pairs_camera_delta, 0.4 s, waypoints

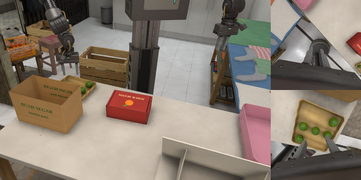R -376 -101 1218, -6 82 57, -98 7 -20, 62. L 439 -219 1081, -6 82 57, -96 11 -26, 22. Base. Camera 1533, 6 -82 -57

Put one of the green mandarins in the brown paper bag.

R: position x=-7 y=+89 z=+60 rotation rx=-0.3 ry=-2.0 rz=-1.5 | L: position x=+0 y=+0 z=+0 | base forward=+0 left=+0 turn_left=+0.0
